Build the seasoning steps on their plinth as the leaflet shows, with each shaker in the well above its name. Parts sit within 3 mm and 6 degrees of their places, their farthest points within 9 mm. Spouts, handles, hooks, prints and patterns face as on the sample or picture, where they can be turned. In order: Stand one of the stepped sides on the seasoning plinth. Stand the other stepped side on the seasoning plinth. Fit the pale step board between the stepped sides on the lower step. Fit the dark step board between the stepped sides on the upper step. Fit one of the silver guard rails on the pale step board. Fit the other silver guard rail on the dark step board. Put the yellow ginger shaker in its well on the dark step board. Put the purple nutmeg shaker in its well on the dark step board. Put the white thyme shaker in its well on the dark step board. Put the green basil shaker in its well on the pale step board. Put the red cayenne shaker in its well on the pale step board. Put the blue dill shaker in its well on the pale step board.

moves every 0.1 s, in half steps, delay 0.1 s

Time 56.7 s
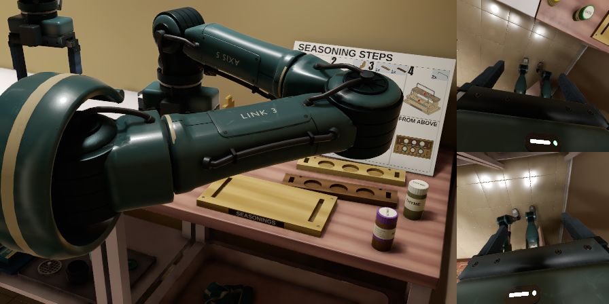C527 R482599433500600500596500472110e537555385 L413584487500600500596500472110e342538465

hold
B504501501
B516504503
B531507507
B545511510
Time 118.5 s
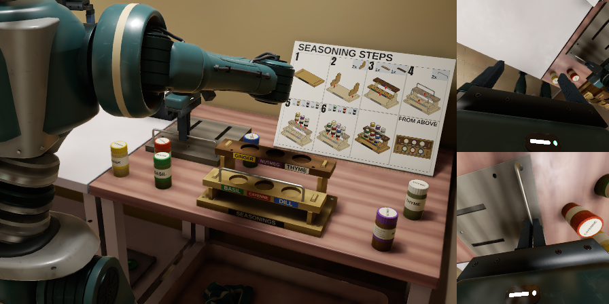C527 R472642553499600499460499408004e522584498 L400584569500600500599500484110e332538538

R525442474
R540432459
R550430446
R557432440
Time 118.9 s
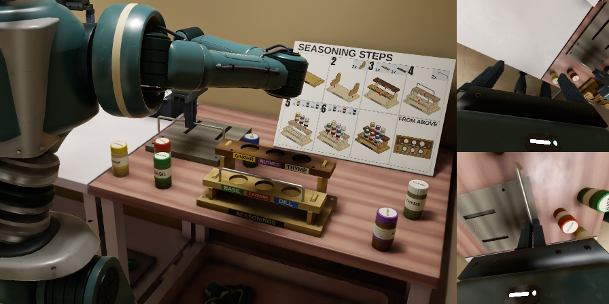C527 R478630547499600500460500408004e528578493 L400584569500600500599500484110e332538538

R561440435
R566446431500500500500
R567454427
R571462424
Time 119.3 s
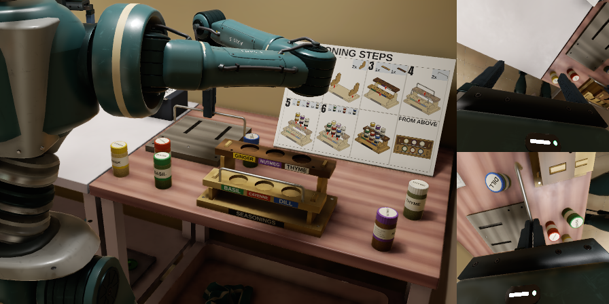C527 R491618533499600500460500408004e538571478 L400584569500600500599500484110e332538538

R571472422
R573480423
R574488421501502498500
R576494422
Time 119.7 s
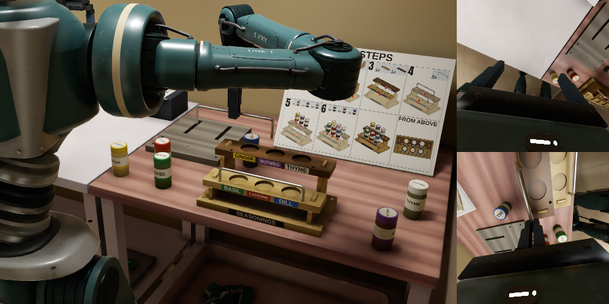C527 R506612516499600500460500408004e544564455 L400584569500600500599500484110e332538538

R574502421
R571508424
R558512438e480474412
R541516457
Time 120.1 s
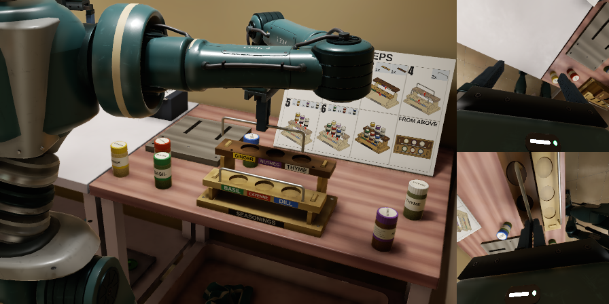C527 R520613500500600501459501409004e542556431 L400584569500600500599500484110e332538538

R522512479
R510508493
R503506499
R500508500
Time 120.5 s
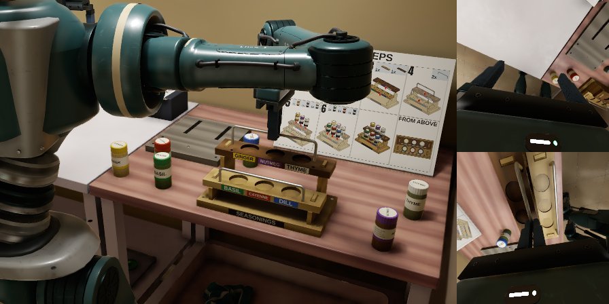C527 R524616496500600501459501409004e539554423 L400584569500600500599500484110e332538538

hold
R500504500
hold
R500500500
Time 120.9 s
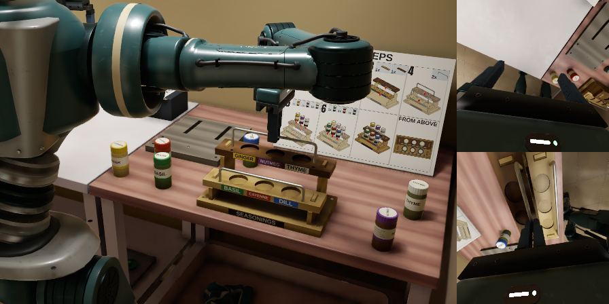C527 R524617496500600501459500409004e539554423 L400584569500600500599500484110e332538538

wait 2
R497502501
R497506501503498499500
R497510501
R499510502
R499510502
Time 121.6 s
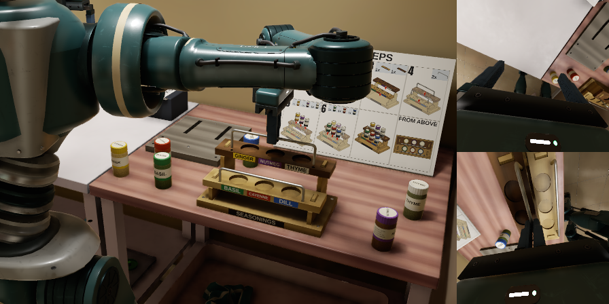C527 R524618496500600502460502408004e539554423 L400584569500600500599500484110e332538538

R500512500
R501512498
R500512500
R500512500
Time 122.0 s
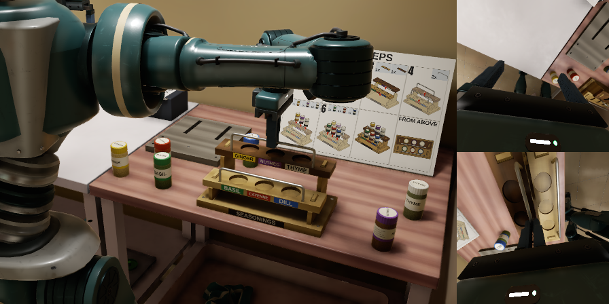C527 R524620496500600502460502408004e539554423 L400584569500600500599500484110e332538538

R501514498
R499514497
R499516497
R499514497
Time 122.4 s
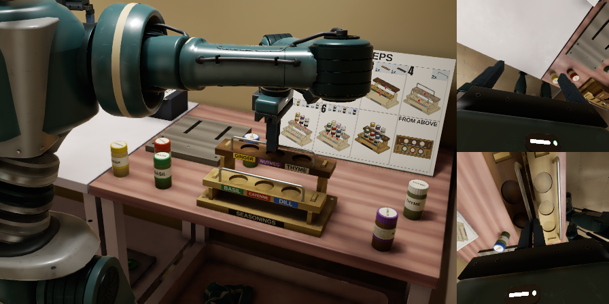C527 R524622496500600502460502408004e540554424 L400584569500600500599500484110e332538538

R499514497497500501500
hold
hold
R499510497
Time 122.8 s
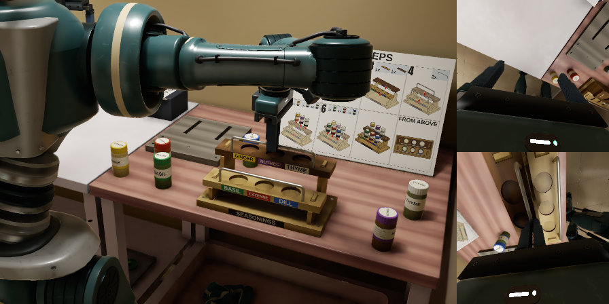C527 R524622496501600502460502408004e540553424 L400584569500600500599500484110e332538538

R498506499497500501517
R500504500
R500500500
R500486500
R497472501500498500500
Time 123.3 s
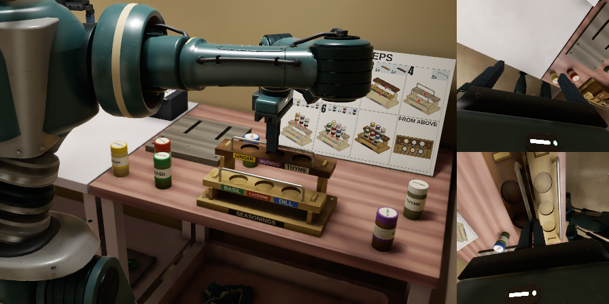C527 R524622497500600502460501408004e540554424 L400584569500600500599500484110e332538538

R490458502500490500500
R477454507498480499540
R450462519498464499540
R423472527500452500500
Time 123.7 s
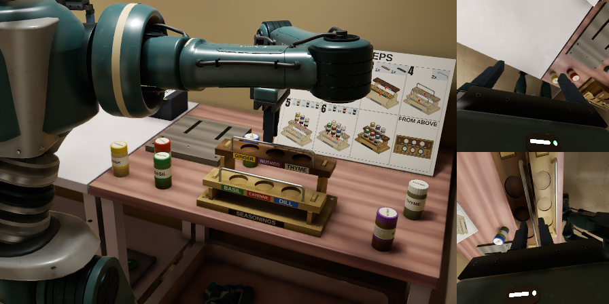C527 R522615497500600501466501406027e540554424 L400584569500600500599500484110e332538538

R405486532500450500500
R398496534497456501500
R394506537497464501500
R397512536499472502500
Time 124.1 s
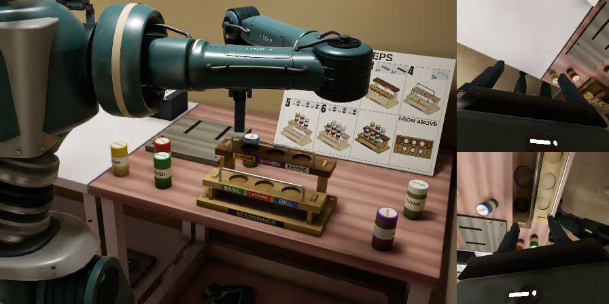C527 R504611503500600501499501400058e544559440 L400584569500600500599500484110e332538538

R397516536500476500500e488536626
R395520535500478500500e479530628
R395522535500482500500e466534627
R398522534499484502500e454536620
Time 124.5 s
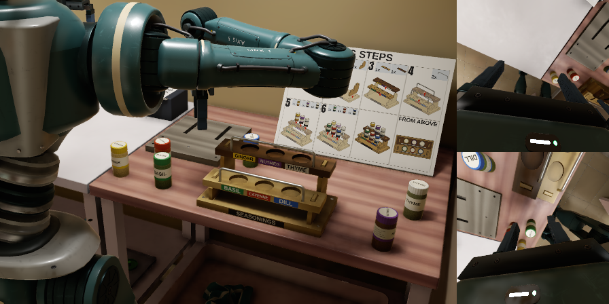C527 R482614511500600500518500402058e542567466 L400584569500600500599500484110e332537538

R398524534499484502500
R400526534499484502500
R400528534500486500500
R400528533502488501500
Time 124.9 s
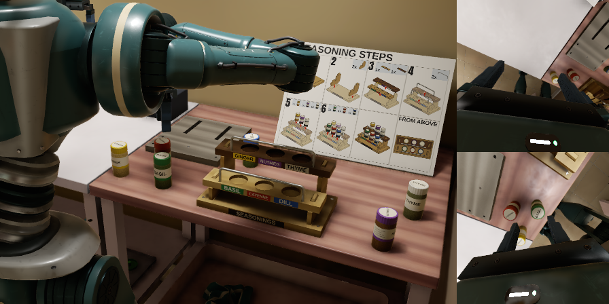C527 R461619518500600499530499404058e530574491 L400584569500600500599500484110e332537538

R401530531502488501500
R408530530499488502500
R426528524499490502500
R446524518502492501500
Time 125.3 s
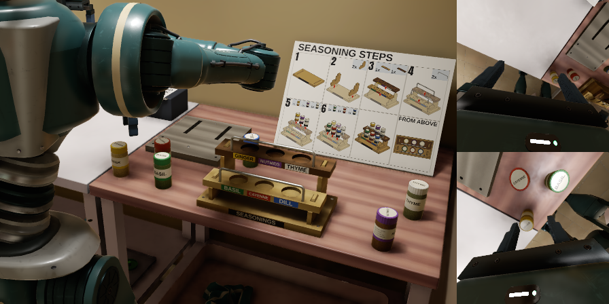C527 R441625525500600499538499407058e513580508 L400584569500600500599500484110e332537538

R472516509502494501500
R489508504
hold
hold
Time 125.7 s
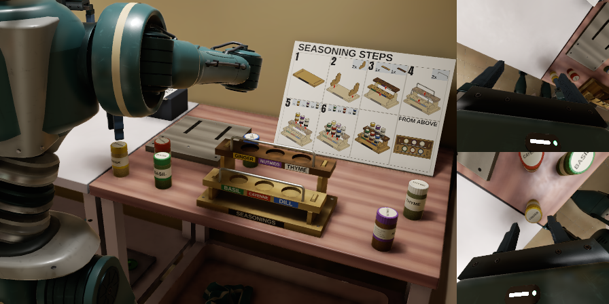C527 R434629528500600499542499409058e506582512 L400584569500600500599500484110e332537538

hold
R505512498
R510528498
R510540498
R504544500502502501500
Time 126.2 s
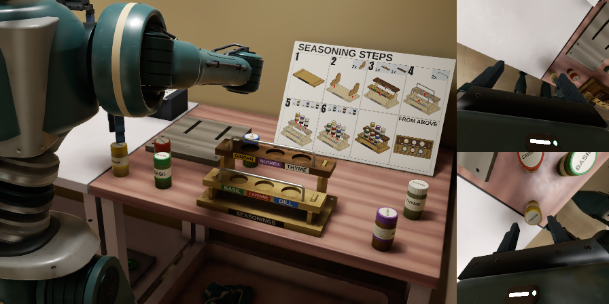C527 R435631527499600499542500409058e507584511 L400584569500600500599500484110e332538538

R502544501
R500538500
R500524500
R500510500
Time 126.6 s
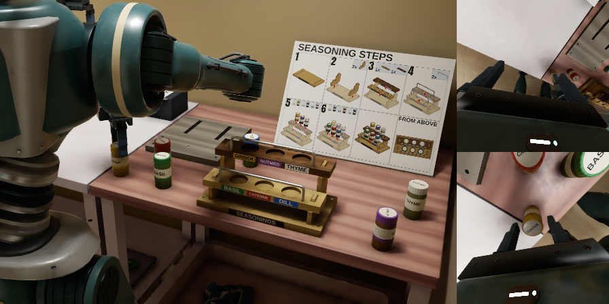C527 R435640527499600500541500409058e508587508 L400584569500600500599500484110e332538538

hold
hold
R500500500501500498476
hold
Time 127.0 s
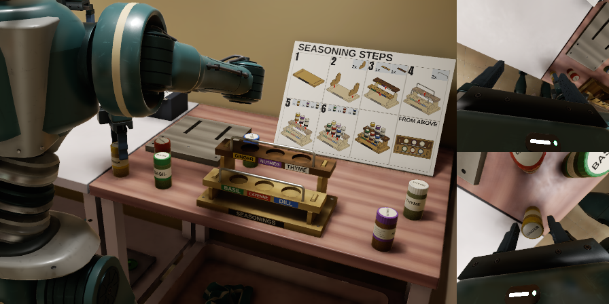C527 R435641527499600500541500409057e508588508 L400584569500600500599500484110e332538538

R500500500500500500500
hold
hold
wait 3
R500486500
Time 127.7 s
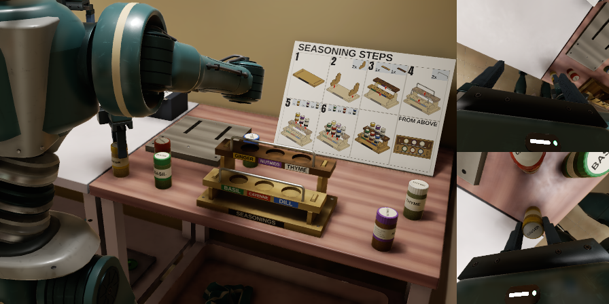C527 R435641527499600500541500409039e508588508 L400584569500600500599500484110e332538538

R502470501
R512452499500498500500
R527440494500496500500
R545426492500492500500
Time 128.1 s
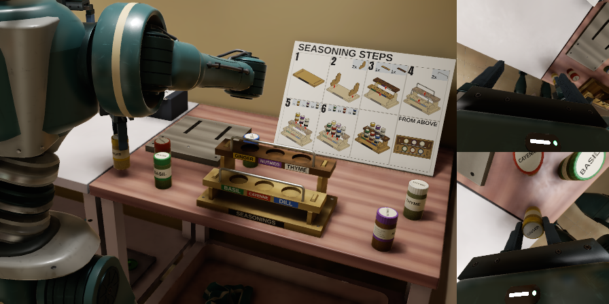C527 R437634527499600500542501409039e509585509 L400584569500600500599500484110e332538538

R564420489498492499500
R576420485498492499500
R582424483498492499500
R587430481500492500500
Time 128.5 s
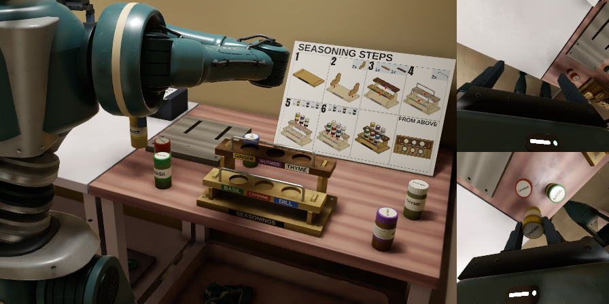C527 R451618524499600500547500412039e520576503 L400584569500600500599500484110e332538538

R591436481500492500500
R597444479498492499500
R599452478498492499500
R602462477498494499500
